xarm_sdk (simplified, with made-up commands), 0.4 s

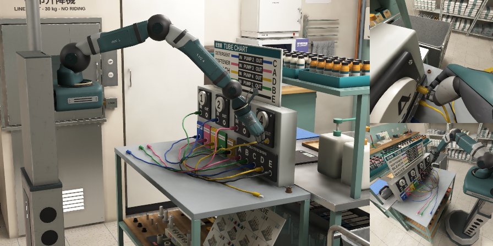R 695 -309 182, 50 40 -77, 0 -89 -46, 0, tips 13 40 123, 16 58 126, 6 45 63. Camera -387 -2023 707, 40 89 -22, 91 -41 0
arm.set_servo_cartesian([695.4, -309.2, 181.8, -149.2, -26.5, -14.6])
arm.set_gripper_position(0)
arm.move_thumb(12.8, 40.4, 123.3)
arm.move_index(15.7, 57.7, 125.9)
arm.move_middle(6.2, 45.2, 62.7)

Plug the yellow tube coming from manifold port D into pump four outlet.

arm.set_servo_cartesian([702.2, -304.4, 182.0, -149.5, -27.5, -13.9])
arm.move_thumb(19.2, 71.3, 107.2)
arm.move_index(22.9, 22.2, 106.2)
arm.move_middle(6.1, 45.2, 62.6)
